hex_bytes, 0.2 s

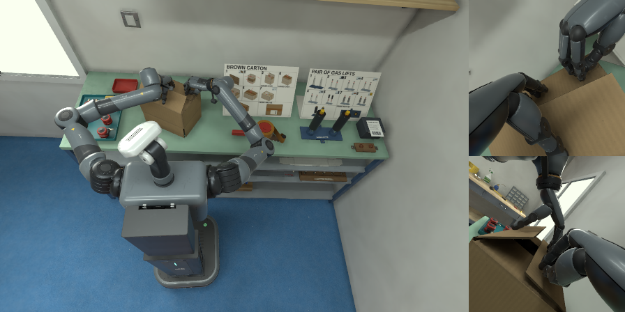R -159 991 934, -48 86 16, -83 -51 25, 0, tips 14 48 120, 24 52 125, 6 54 126, -13 51 121. L -262 989 924, -1 100 0, -19 0 -98, 96, tips 17 15 121, 29 -105 124, 6 -107 125, -18 -107 121. Base. Camera 2044, 7 86 50, 100 -8 0

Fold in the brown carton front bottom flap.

800800800800800800FFF7F37C880E80682580D8008148088008008007AB7A080C7FC8078271587FD7EE801800800800800800800800800800800800800
